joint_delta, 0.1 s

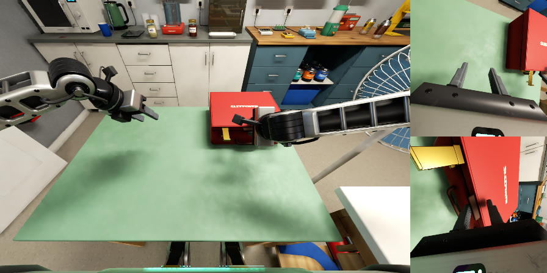R joints 100 47 -121 128 -148 68 10, 474 -170 112, 71 0 -70, 70 0 71, 37. L joints 72 63 -71 119 -107 66 52, 472 193 161, 45 -31 -84, -14 -95 27, 48. Torso joints 392. Base. Head 0 49. Camera 118 0 463, 66 0 -75, 0 -100 0

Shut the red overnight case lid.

R496501499505494504504499 B500500500
